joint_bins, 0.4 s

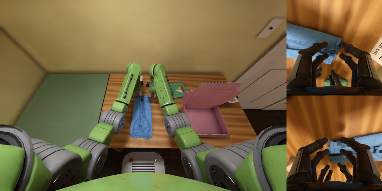R joints -14 9 43 54 135 132 -27, 552 -67 64, 0 6 -100, -99 12 1, 31, tips 18 -24 146, 18 23 146, -18 23 146, -18 -23 146. L joints -17 15 36 53 50 -130 -106, 565 41 62, 0 -5 -100, 99 17 0, 32, tips 19 24 147, 18 -24 147, -18 -23 147, -18 23 147. Torso joints 724. Base. Head 0 57. Camera 104 0 757, 54 0 -84, 0 -100 0

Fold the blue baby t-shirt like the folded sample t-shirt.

123 145 114 116 139 114 121 63 128 128 128 128 128 128 128 128 128 128 128 128 128 133 121 128 129 131 95 63 128 128 128 128 128 128 128 128 128 128 128 128 128 128 128 128 128 128
